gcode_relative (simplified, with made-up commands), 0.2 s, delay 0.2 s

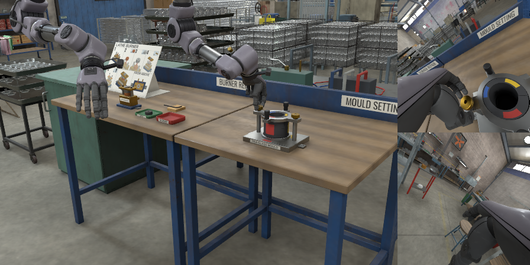R 282 -264 242, 27 -14 -95, 87 -40 30, 96, tips 15 -12 123, 26 105 124, 5 106 125, -16 106 122, -40 102 103. L 243 385 129, 2 0 -100, 44 -90 1, 38, tips 15 -20 124, 23 -73 126, 5 -73 126, -11 -40 66, -27 -38 59. Base. Camera 1282 -689 552, -75 57 -33, 61 79 -4

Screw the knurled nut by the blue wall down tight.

T2 G91 G1 X0.2 Y-0.1 Z0.3 A0.0 B0.0 C0.0 S37.7
